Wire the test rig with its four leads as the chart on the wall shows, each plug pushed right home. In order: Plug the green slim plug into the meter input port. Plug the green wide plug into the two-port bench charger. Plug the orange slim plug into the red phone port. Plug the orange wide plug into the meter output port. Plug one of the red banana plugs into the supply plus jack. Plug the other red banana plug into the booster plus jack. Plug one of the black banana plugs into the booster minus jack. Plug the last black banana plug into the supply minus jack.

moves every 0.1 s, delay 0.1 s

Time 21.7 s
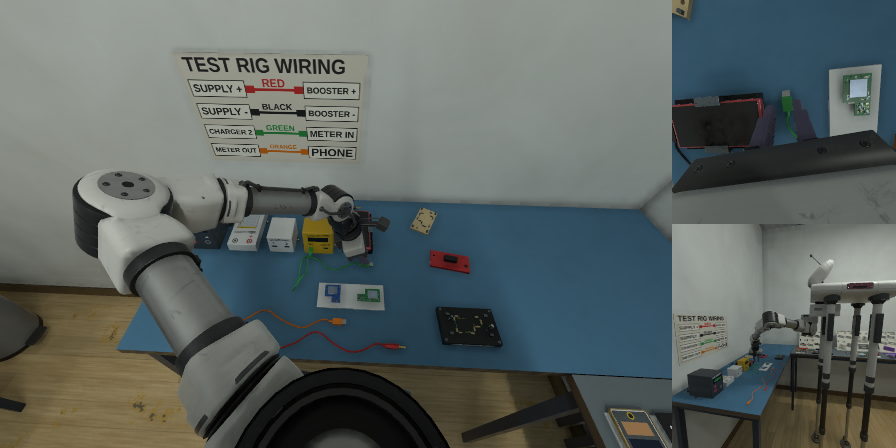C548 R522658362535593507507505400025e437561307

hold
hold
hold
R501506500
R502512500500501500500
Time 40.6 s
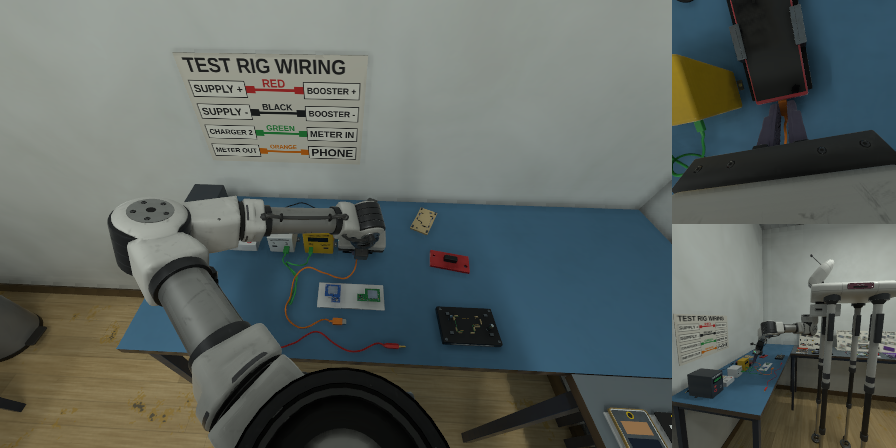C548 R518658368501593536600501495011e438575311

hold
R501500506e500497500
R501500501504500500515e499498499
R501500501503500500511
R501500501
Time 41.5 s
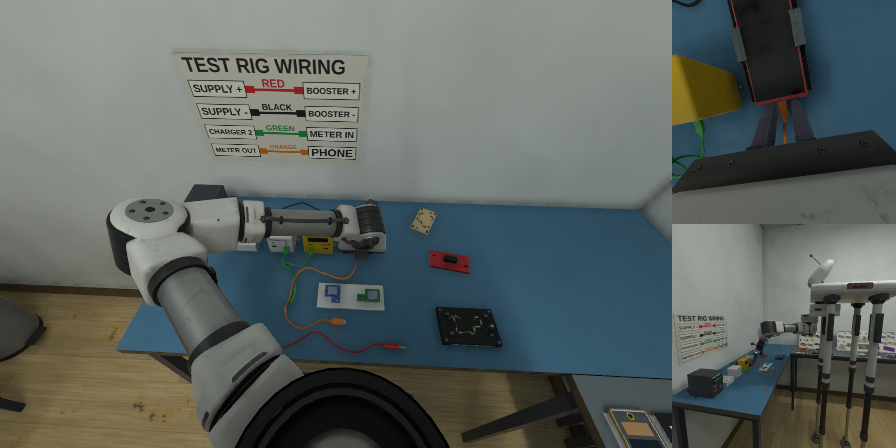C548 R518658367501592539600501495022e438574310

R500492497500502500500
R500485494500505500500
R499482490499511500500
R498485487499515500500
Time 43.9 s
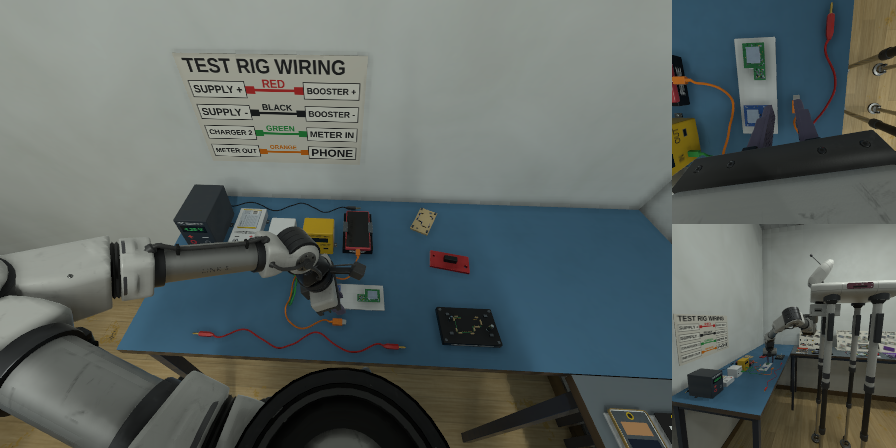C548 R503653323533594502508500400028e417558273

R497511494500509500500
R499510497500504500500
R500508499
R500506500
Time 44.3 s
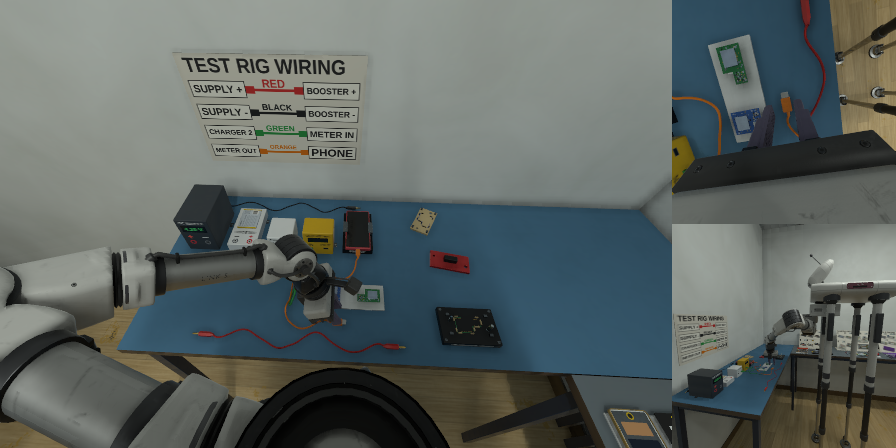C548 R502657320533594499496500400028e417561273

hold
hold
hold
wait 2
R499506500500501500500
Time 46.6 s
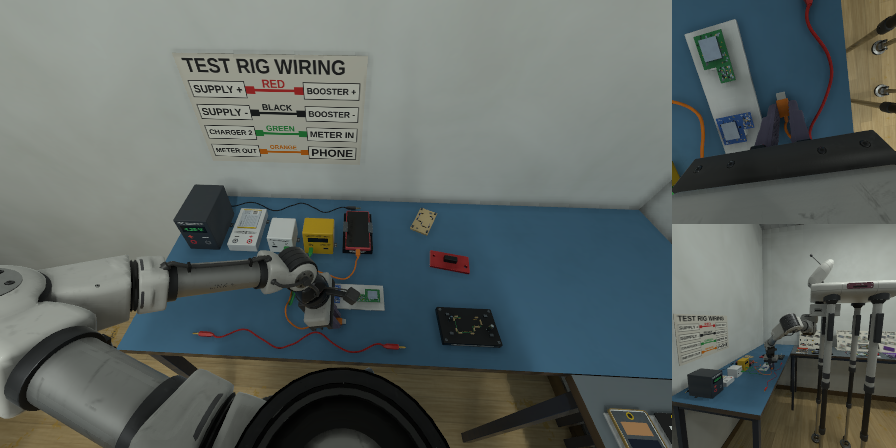C548 R502665321533594498495500400015e417566276

R495475503500490500500
R493475504499484500500
R491476506499482500500e499479481
R489476507500481500500e501478481
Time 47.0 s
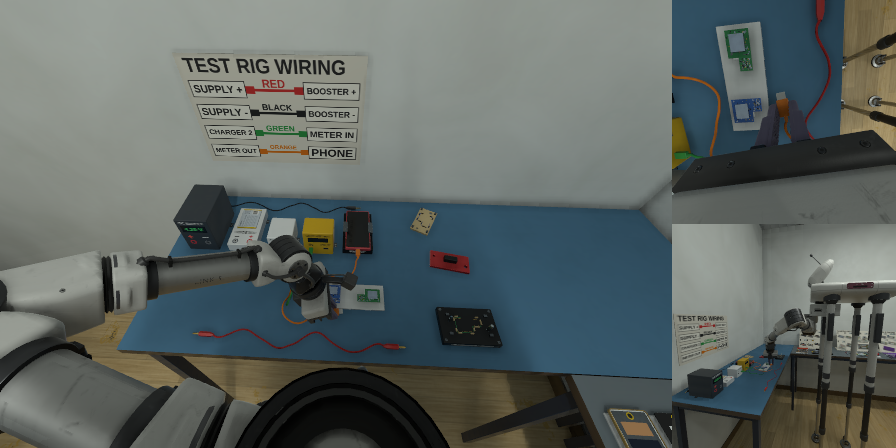C548 R499653323532595505516499401015e417557268

R488477508500481500500e498486478
R487477508500481500500e495499475
R487478509500481499500e497501478
R487480512500481500500
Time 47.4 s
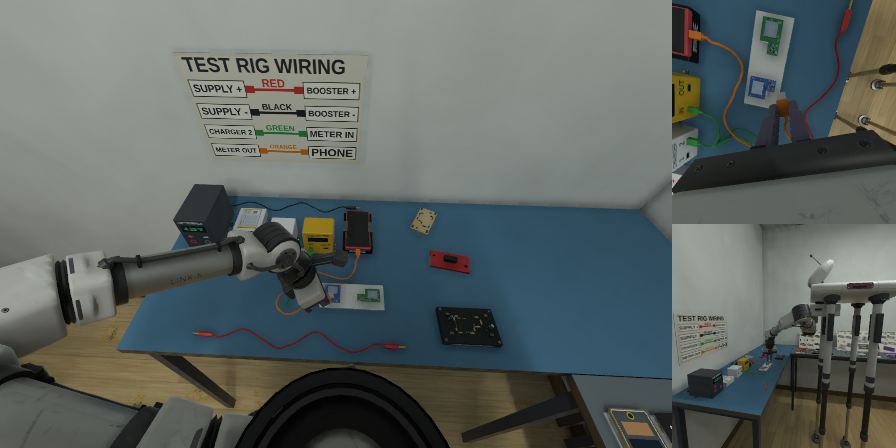C548 R493643326530594514543499410015e415553259

R490486517500481500500e501495496
R493494521500481500500e498510504
R497501525500481500500e498513514
R501506527501481500500e502507523
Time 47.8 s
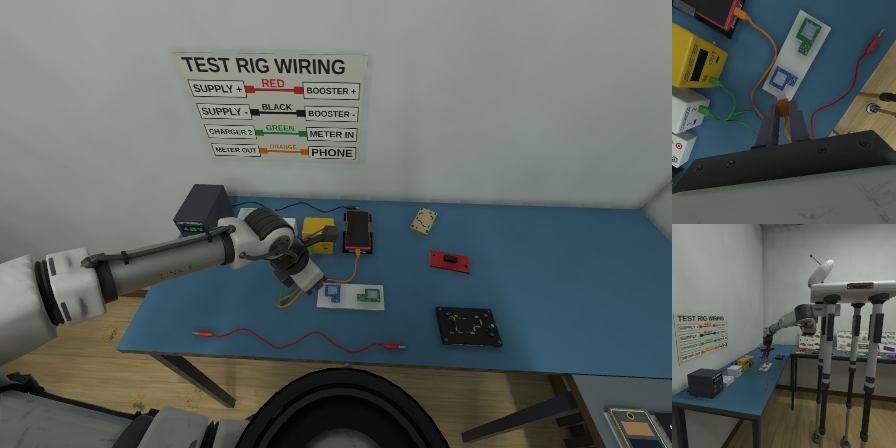C548 R490639333526594520564499423015e415553258

R503507527501481500500e505501526
R503504527500480500500
R503503527500480500500
R503506526500481500500
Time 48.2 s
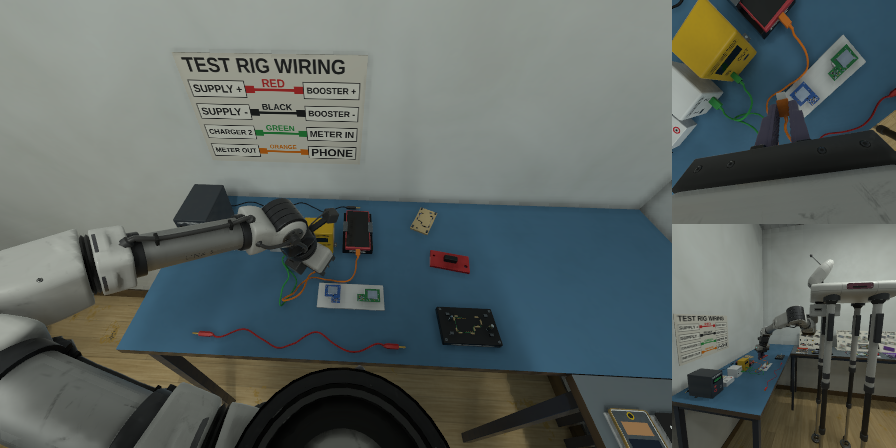C548 R491641345519594527583499445015e417555269

R503511525501481500500
R502514523501481501500
R501518519500481501500
R501521516500481500500e507515523
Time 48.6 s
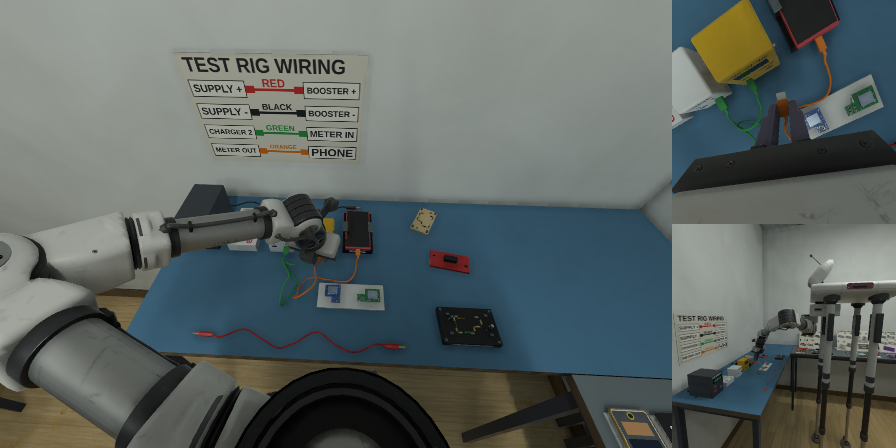C548 R493648356510594532596499474015e421561283

R501520513501483500500e507514520
R501518510501485500500
R500515507500491500500
R501512506
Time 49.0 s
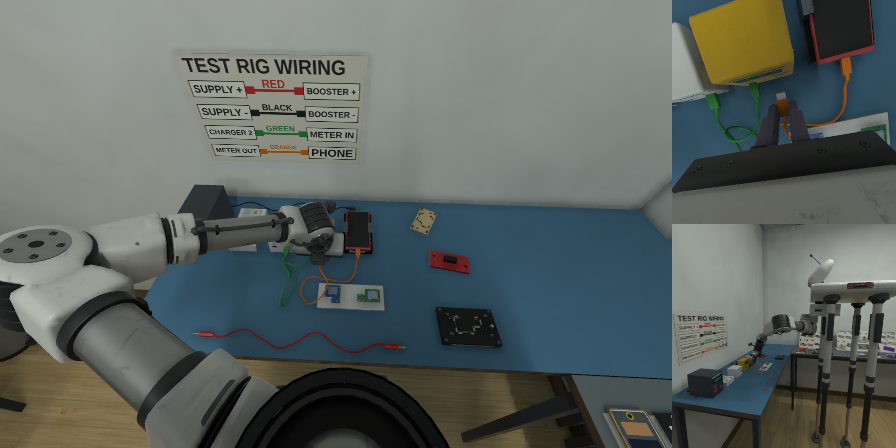C548 R493655360503594534600499494015e423566289

R501509504
R500506502
R500502501
hold
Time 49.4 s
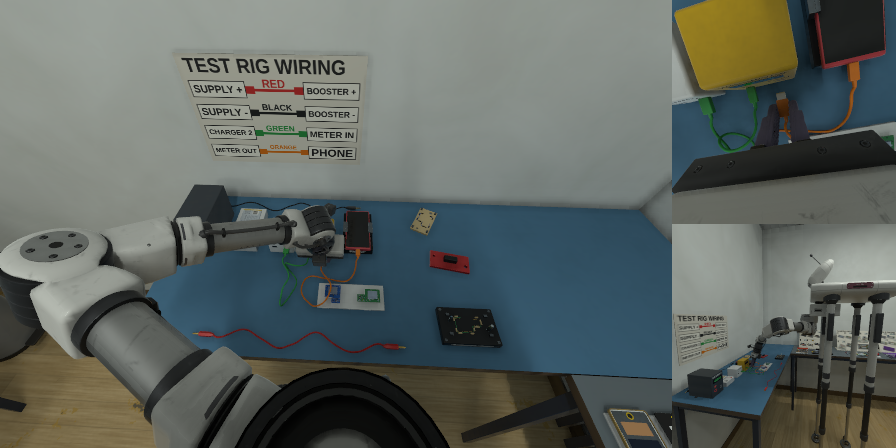C548 R493659362503594534600499494015e424569291

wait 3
R500500501
R501500503
R502500504
R502500505
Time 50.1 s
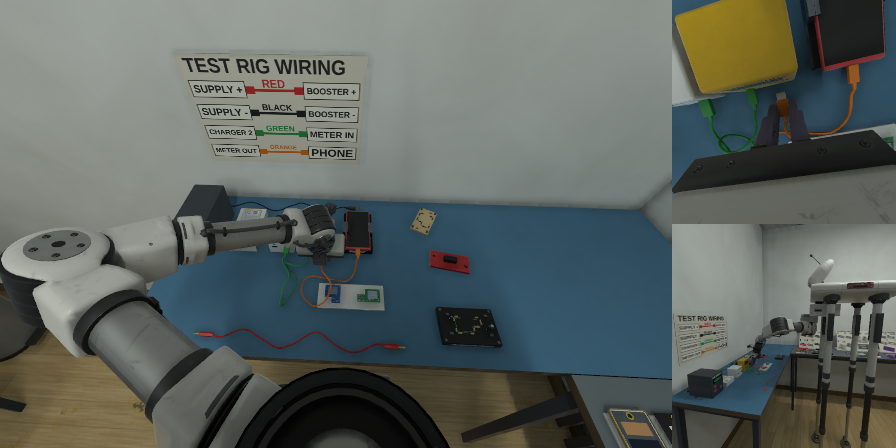C548 R494659363503594534600499494015e424570292

R501500505499499500500
R501499505
R501500505500500500500
R501502505
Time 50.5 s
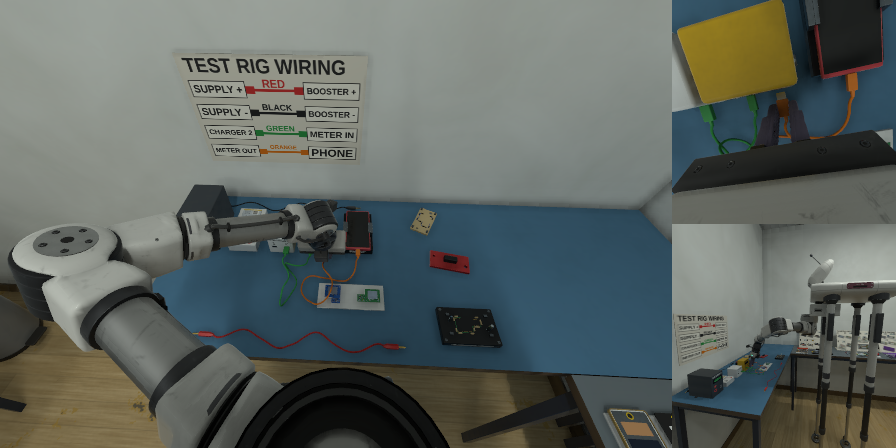C548 R494658365503594533600499495015e425570294

R500502505
R500501505e502498503
R500500505
R500500506
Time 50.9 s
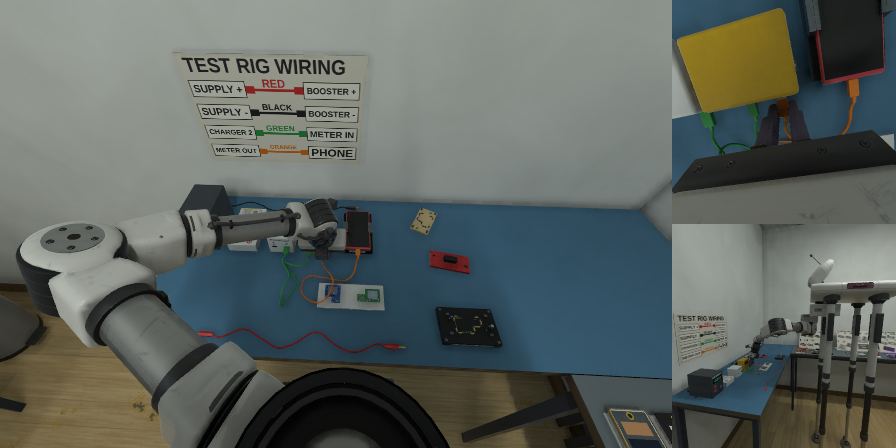C548 R494659367503595532600499495015e426570295

R500500508
R500500509
R500500510
R500500509
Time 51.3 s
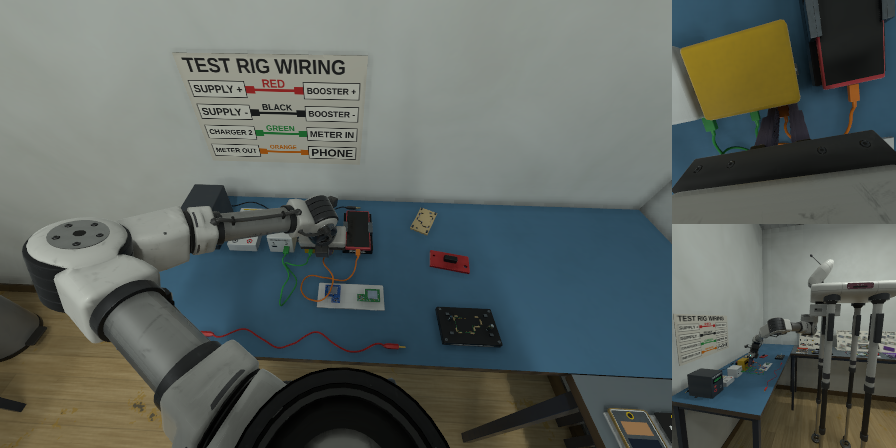C548 R494659368503595531600499495015e427570296

R500500510
hold
R500500510
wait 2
R500500506
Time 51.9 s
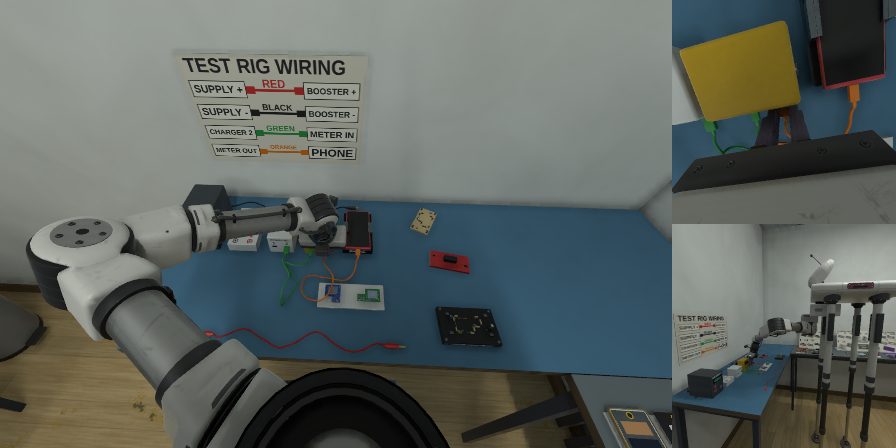C548 R495659369503595530600499495015e427570297

R500500501503500499514
R500500500503500499511
R500500501502500500500
hold
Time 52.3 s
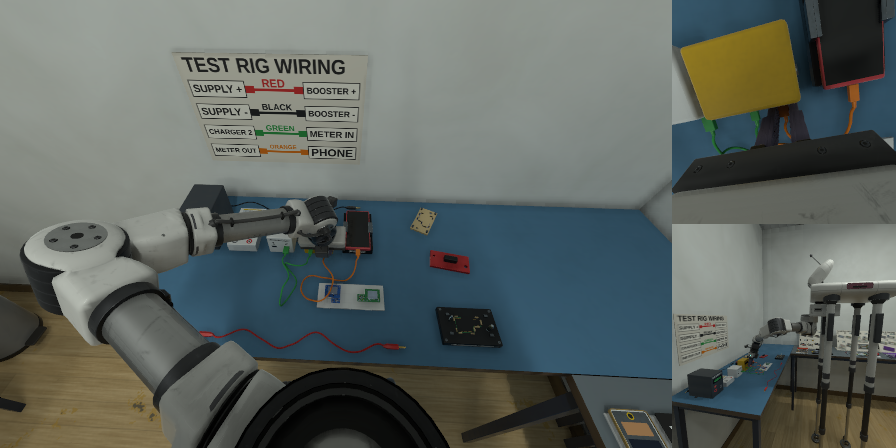C548 R494659368503594533600498495016e426570295

R500500500
hold
R500498499
R500490496499499500500
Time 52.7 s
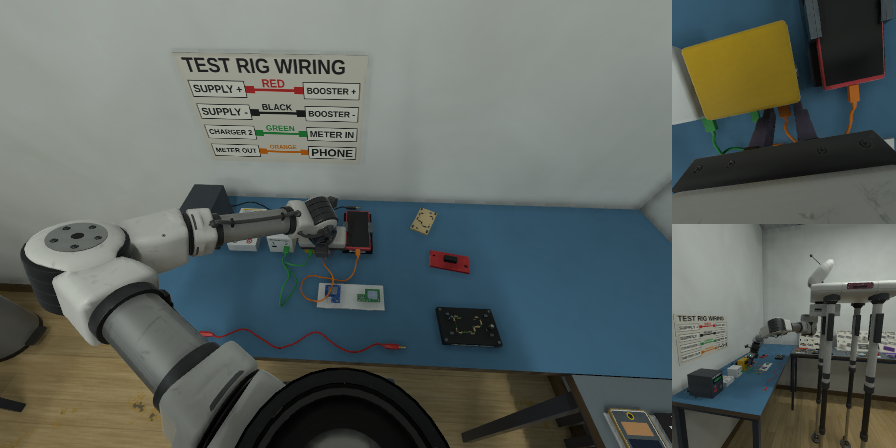C548 R494658368503594533600498495026e426570295

R500483491497497500500e500484497
R502482486494492500500
R504485482491487500500
R507492479489484499500
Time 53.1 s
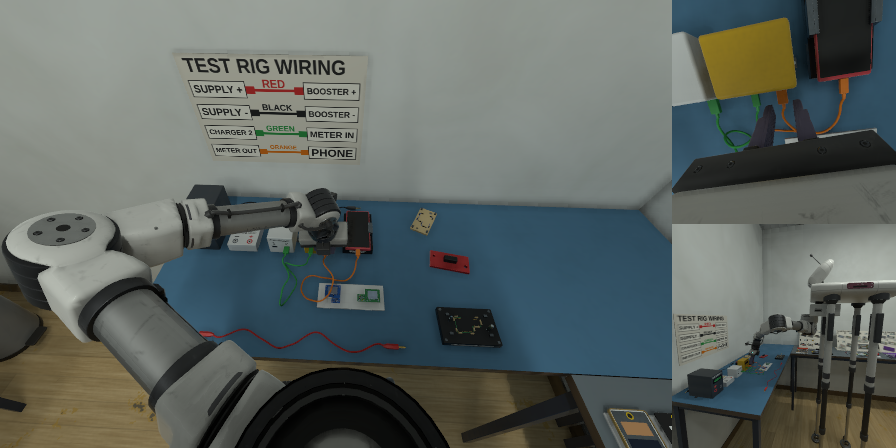C548 R495652362500597525600498507026e427565295

R509496477488484498503
R510500476488484498500e505499507
R510501476488484498500e504499506
R511501476489484497500e501503503
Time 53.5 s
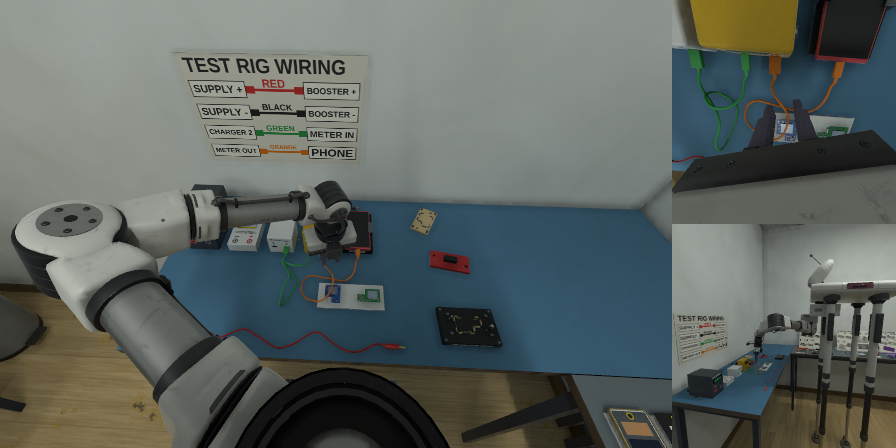C548 R499651352499600508595499531029e429564298

R511500476489484495495e498505499
R511501476489485495500
R512501476489485495500
R513500477490484494500
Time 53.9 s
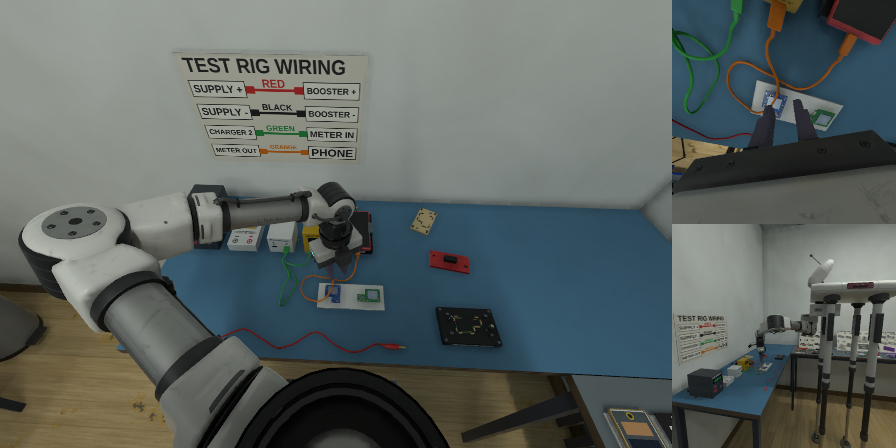C548 R503651343504600495587499549024e428566298

R512500477491484493500
R512500477491484492500
R513500477491484492500e491509488
R514499478492484492500
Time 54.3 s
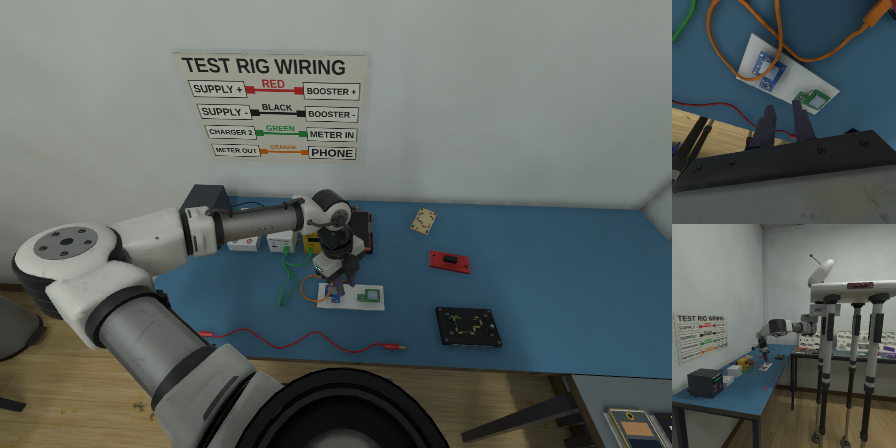C548 R509651332519597482571499571024e425572293

R514499478492484491500
R514500478493485490500
R513500479493484490500
R513500479494484490500
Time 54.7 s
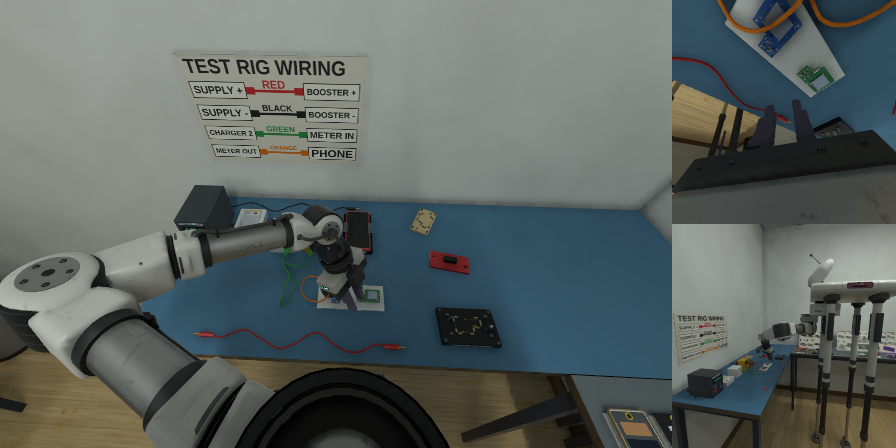C548 R515652323537591479552499586024e420578285

R514500479495484490500
R514499479495484489500
R513500480496485489500e490514469
R513501481497485489500
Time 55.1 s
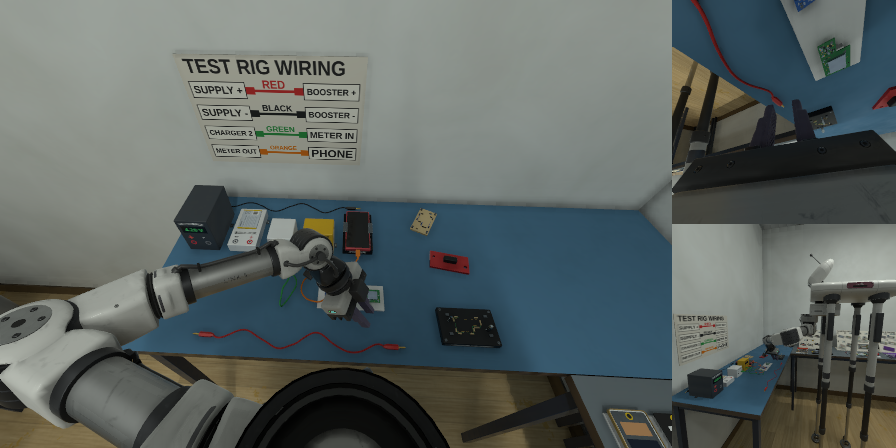C548 R520651315553583483533499595024e416584276

R512502482497484489500
R511505485498485489500
R509509489499488491500
R505511493499493495500
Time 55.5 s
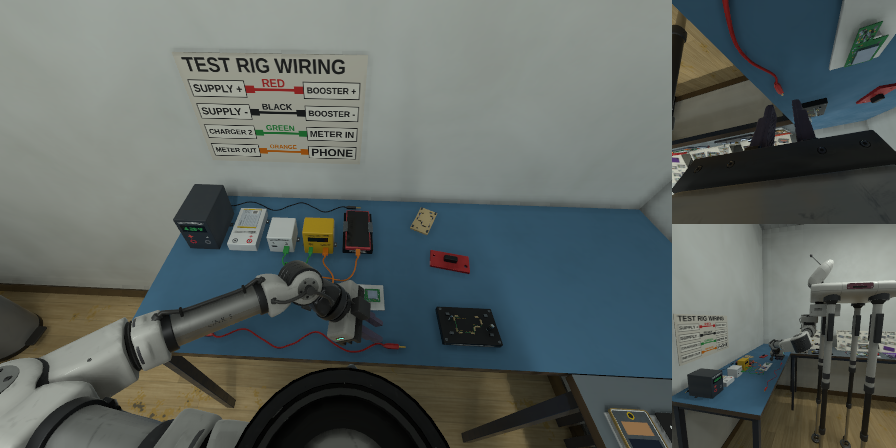C548 R525653308569572494509499600024e413592258

R502511496
R500509499
R500507500500500499500
hold
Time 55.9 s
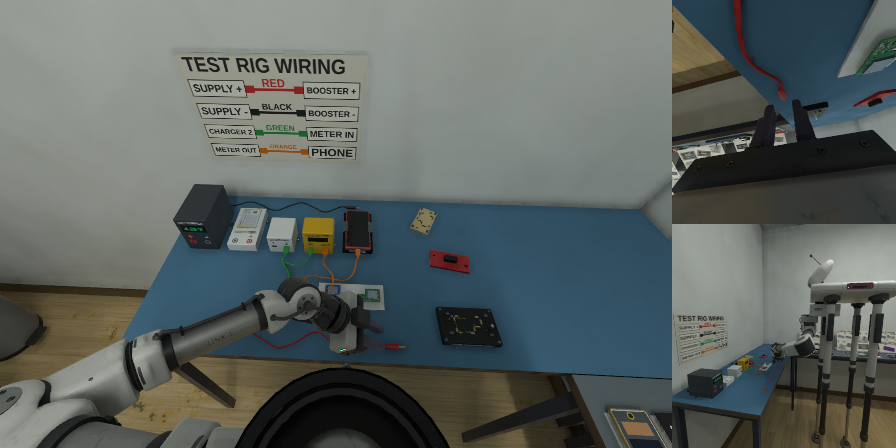C548 R526657306571571496507499600024e413595256

hold
hold
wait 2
R504504499
R508508498
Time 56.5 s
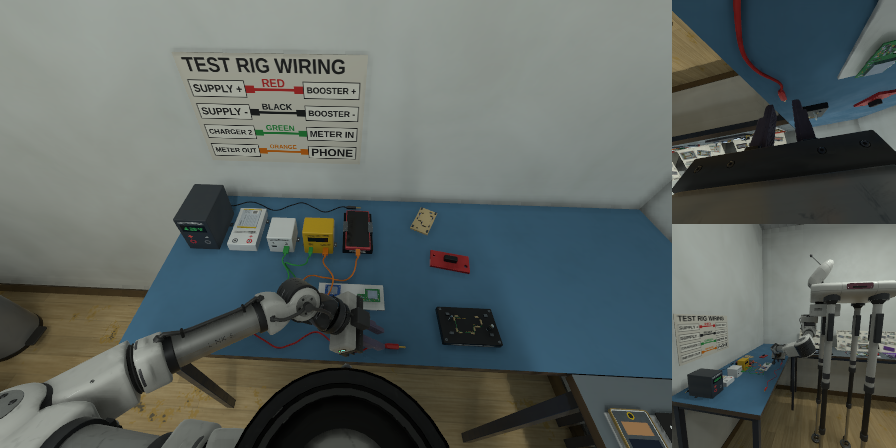C548 R526657306571571496507499600024e413596256

R511511498
R511511498500501501500
R510510499
R508508500
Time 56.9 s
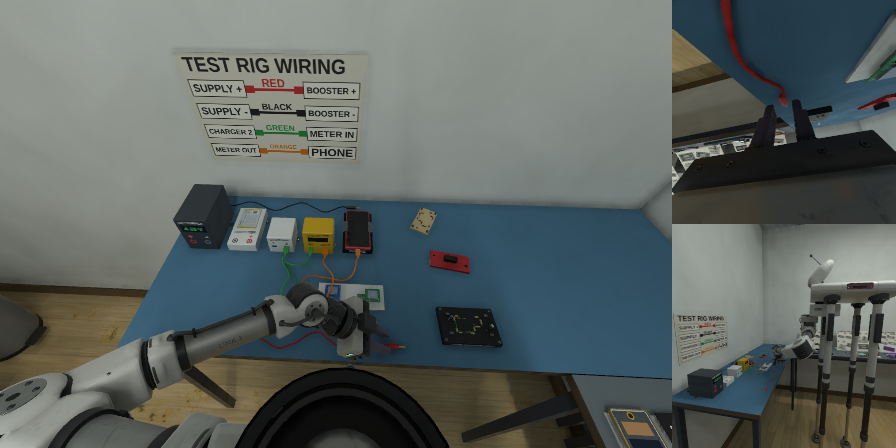C548 R530661306570571495507500600024e414598260

R505506500
R503504499
hold
hold
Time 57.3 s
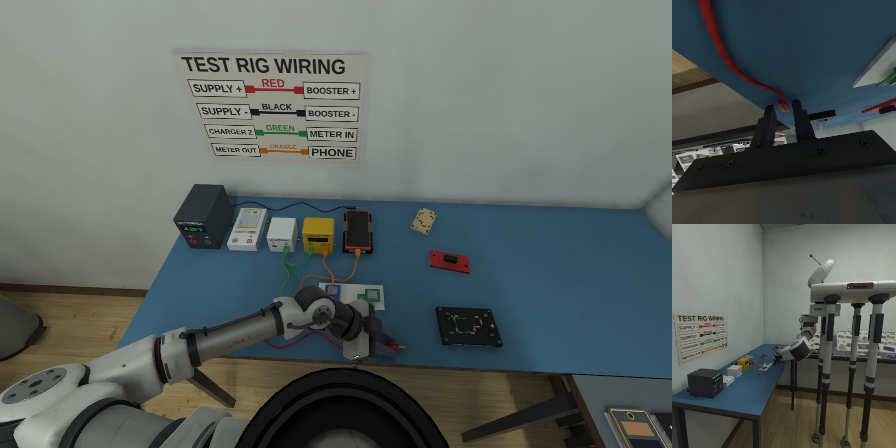C548 R532664305570571495508500600024e415601263

hold
R500500500500500500476
hold
hold
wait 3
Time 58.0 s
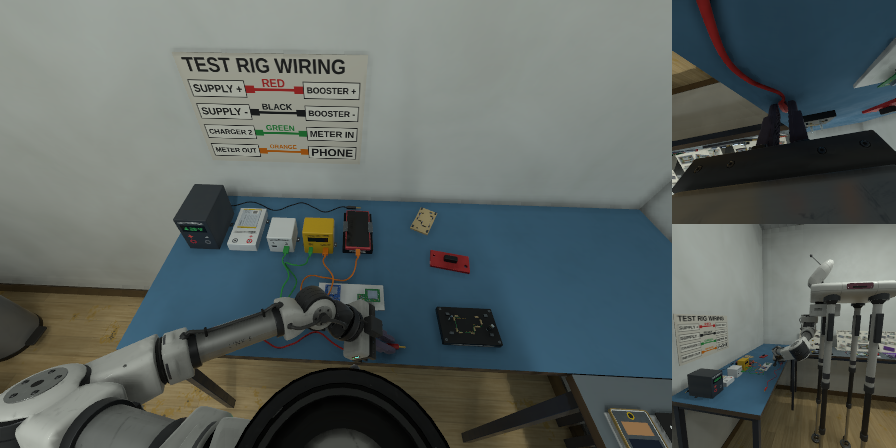C548 R532664305570571495508500600011e415601263

hold
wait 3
R497488501
R493477503500501500500
R484475506501505505500
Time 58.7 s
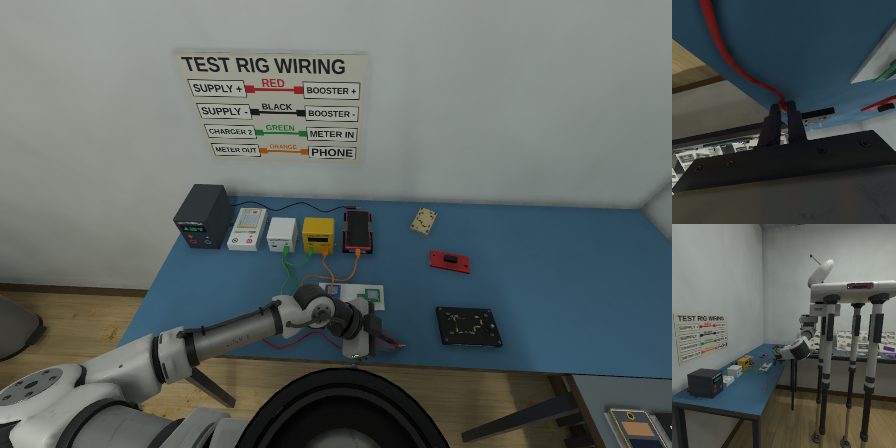C548 R531659306570571495508499600010e415598262

R476480508501510509500
R471484509502512512500e499464515
R469487510502513513500
R468488511503514513500
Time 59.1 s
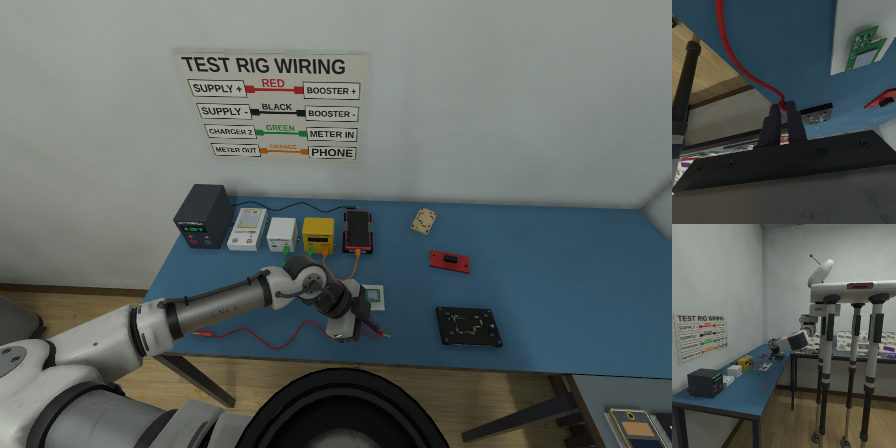C548 R521652309558580488522499598010e414587265

R469488511504514513500
R468489511504513513500
R468489511505513513500
R468488512506514513500
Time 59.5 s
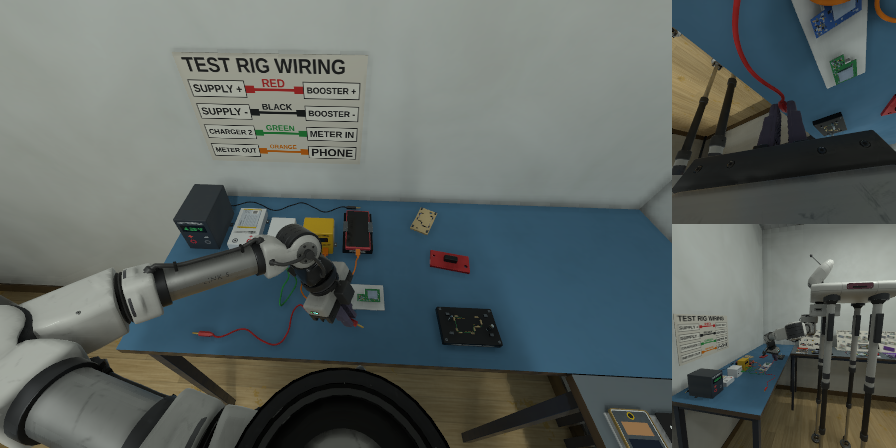C548 R506647315536592483543499590010e414572270

R468488513506514512500e504471503
R468488513507513512500
R468488513507513512500
R468488514508513511500
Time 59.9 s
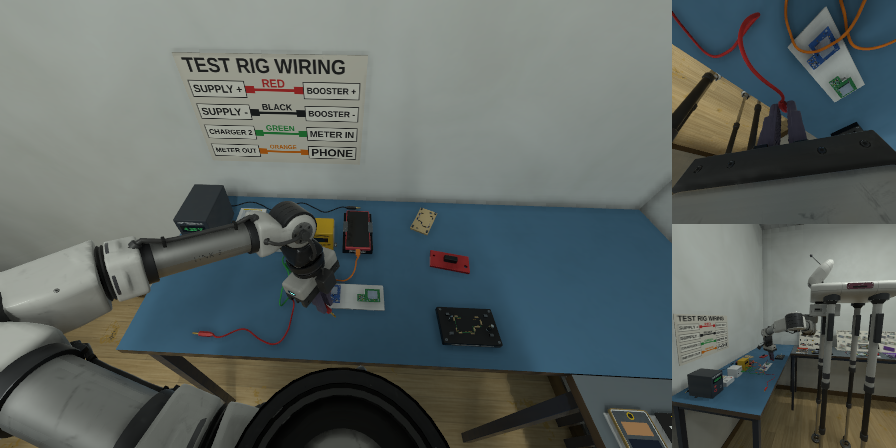C548 R494642319519597487558500581010e416563270

R468489515509514510500
R469492517509514510500
R470494520509513510500e502486494
R472499523510513509500e502489495
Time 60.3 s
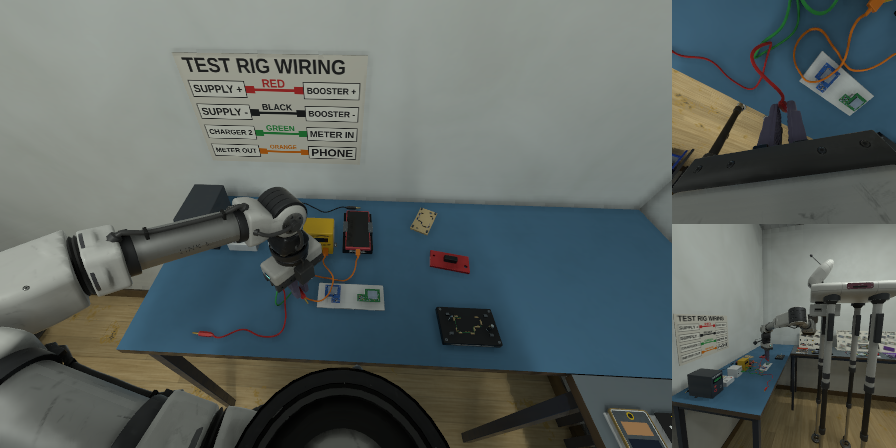C548 R479638328501600499575500566010e416555266

R474502525511513509500
R475503527512513508500
R475503528512514508500
R476502528512514507500
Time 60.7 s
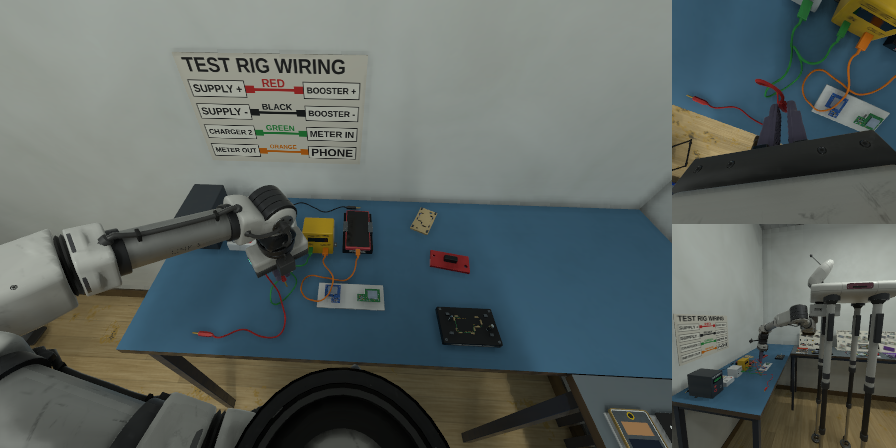C548 R468638339490598517587500549010e416554264

R477500528512513506500e497501490
R477499528513513506500
R477499528513513505500
R478500528513514504500
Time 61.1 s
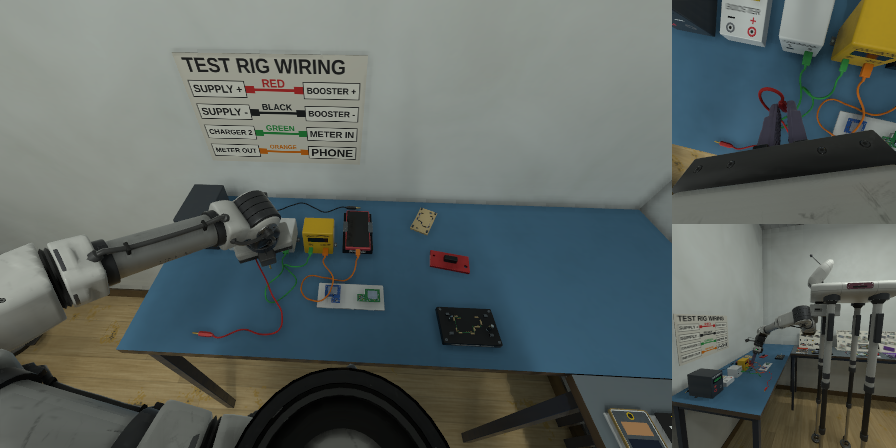C548 R459639350487593534594501534010e415555261

R478500528514514504500
R479501528514513503500e495514485
R479504528514513502500e496517488
R480508527514513501500e495522487
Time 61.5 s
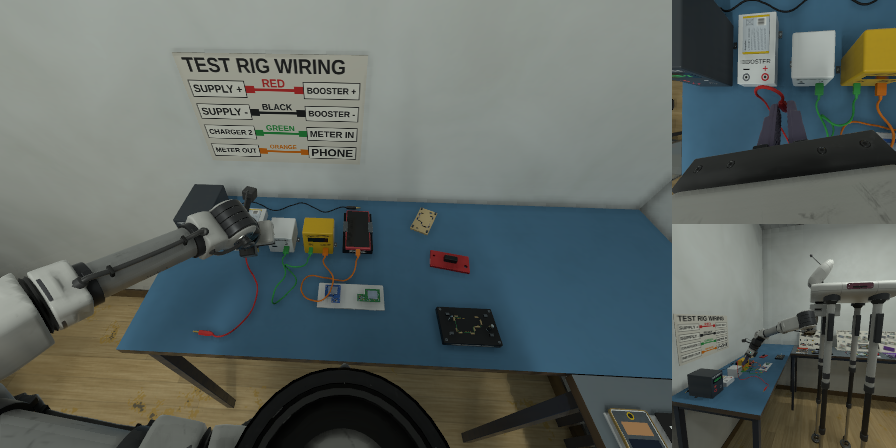C548 R450639362491584553599501514010e413561255

R481510525514513501500
R483513522512511500500
R486515519509509500500
R489513514
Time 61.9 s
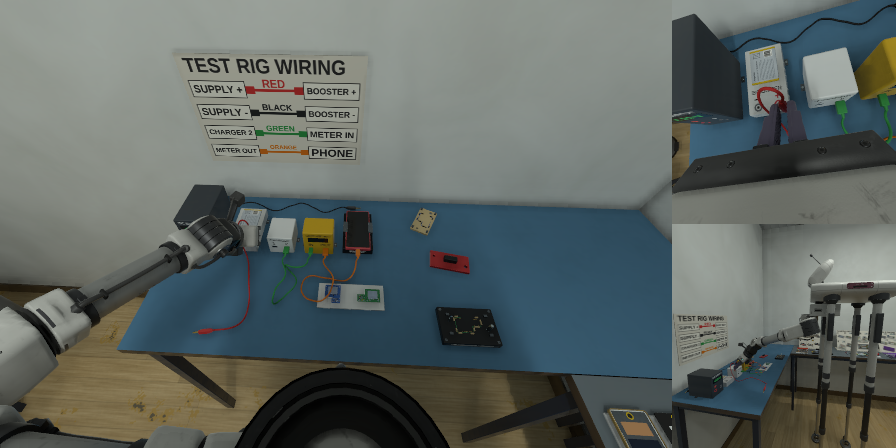C548 R441645373502572569600501495010e411572251

R492510509
R495506506
R497504504
R498502502
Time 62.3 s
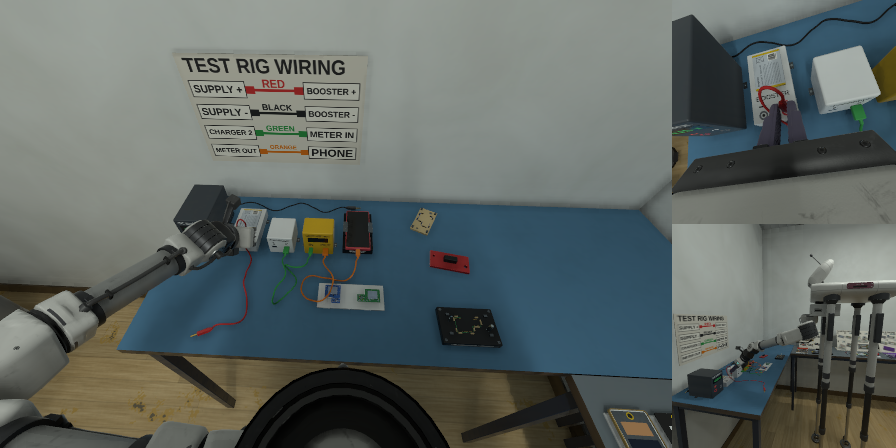C548 R439648376503571570600501494010e411574253

hold
hold
hold
hold
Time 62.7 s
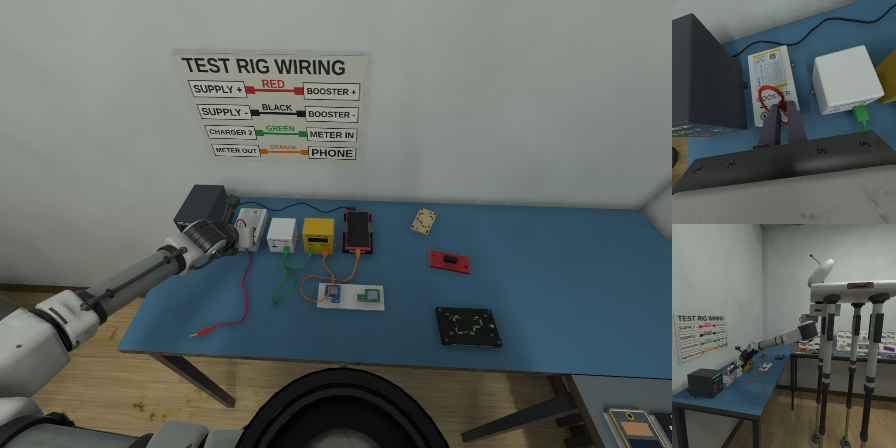C548 R439648376503571570600501494010e411575253

R500501500501500500500
R500503501503500499500
R500504502503500499500
R500504501503500500500
R500504501
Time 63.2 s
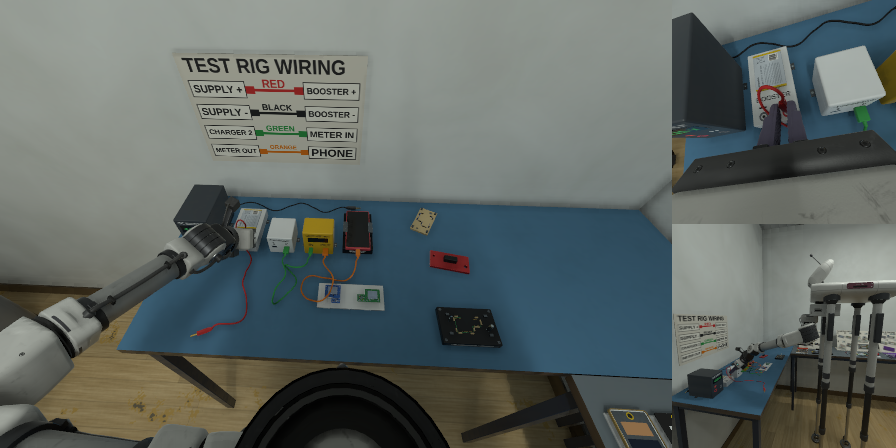C548 R439649377503569572600501494010e411579252

R501505502
R500505502
R500505501
R500506500
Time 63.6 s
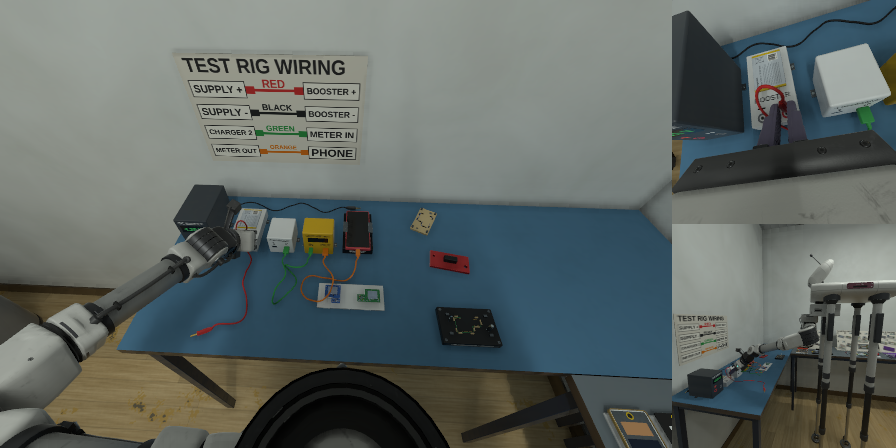C548 R439651378503568573600501494010e411581252

R500508500
R500510500
R500512500
R500515501
